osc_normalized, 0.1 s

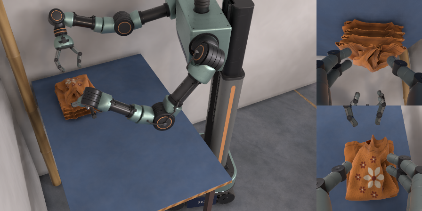R 651 -38 211, -18 61 -77, 96 29 0, 59, tips 0 -39 145, 12 38 147, -12 38 147. L 595 126 126, 20 -69 -70, 96 28 0, 61, tips 0 40 145, 12 -38 147, -12 -38 147. Base. Camera 437 1337 1201, -11 -72 -68, -99 15 0

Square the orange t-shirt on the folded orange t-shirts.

[0.000, 0.000, 0.000, 0.000, 0.000, 0.000, 0.05, 0.000, 0.000, 0.000, 0.000, 0.000, 0.000, 0.000, 0.000, 0.000, -0.003, 0.001, 0.001, 0.000, 0.000, 0.000, 0.03, 0.000, 0.000, 0.000, 0.000, 0.000, 0.000, 0.000, 0.000, 0.000, 0.000, 0.000, 0.000]
